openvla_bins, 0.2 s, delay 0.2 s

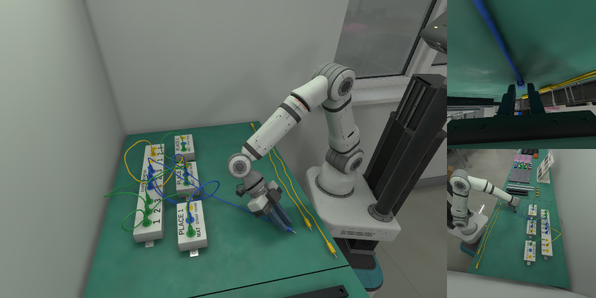R 185 224 713, 62 79 4, 58 -49 65, 20. Base. Camera 1424, -1 -81 -59

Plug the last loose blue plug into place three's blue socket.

129 128 129 128 128 128 45 128 128 128
